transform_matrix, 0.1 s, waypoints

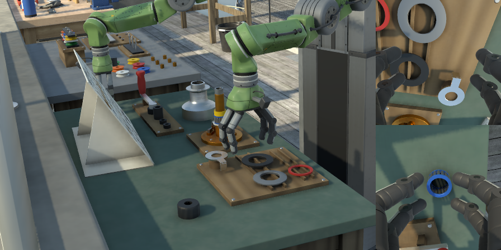R 518 -537 54, 0 0 -100, -47 -88 0, 32, tips 19 -24 147, 18 24 146, -18 24 147, -18 -24 147. L 574 270 110, 0 0 -100, 98 -18 0, 87, tips 19 52 146, 18 -52 147, -18 -52 147, -18 51 147. Base. Camera 1532 1339 686, -55 -76 -34, -79 61 -7
right matrix: 0.884 -0.468 -0.002 0.518 -0.468 -0.884 0.003 -0.537 -0.003 -0.002 -1.000 0.054; gripper: 0.032; thumb: 0.019 -0.024 0.147; index: 0.018 0.024 0.146; middle: -0.018 0.024 0.147; ring: -0.018 -0.024 0.147
left matrix: 0.182 0.983 0.000 0.574 0.983 -0.182 0.003 0.270 0.003 0.000 -1.000 0.110; gripper: 0.087; thumb: 0.019 0.052 0.146; index: 0.018 -0.052 0.147; middle: -0.018 -0.052 0.147; ring: -0.018 0.051 0.147
base: 0.000 0.000 0.000

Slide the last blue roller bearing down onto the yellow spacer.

right matrix: 0.883 -0.469 0.003 0.518 -0.469 -0.883 -0.001 -0.537 0.003 -0.001 -1.000 0.053; index: 0.018 0.024 0.147; middle: -0.018 0.023 0.147
left matrix: 0.182 0.983 0.000 0.575 0.983 -0.182 0.002 0.270 0.002 0.000 -1.000 0.110; index: 0.018 -0.052 0.146; middle: -0.018 -0.052 0.146; ring: -0.018 0.052 0.147
base: 0.001 0.000 0.001
